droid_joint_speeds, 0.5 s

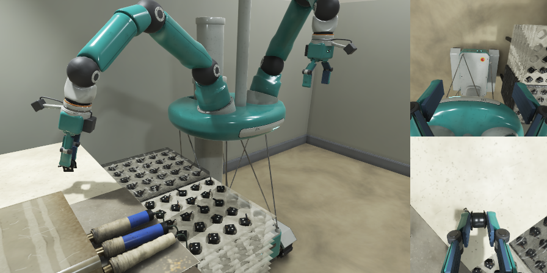R joints 69 31 75 -30 49 -105, 194 -758 835, -18 -25 -95, -80 60 0, 24. L joints -37 35 90 -17 69 45, 438 -32 983, 0 0 -100, 0 -100 0, 96. Torso joints 485. Camera 956 -893 1145, -74 58 -34, 61 79 0

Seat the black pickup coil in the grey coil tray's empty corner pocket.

[-0.40, -0.27, 0.51, -0.26, 0.09, 0.85, 1.00, 0.00, 0.00, 0.00, 0.00, 0.00, 0.00, 0.00, 0.000]
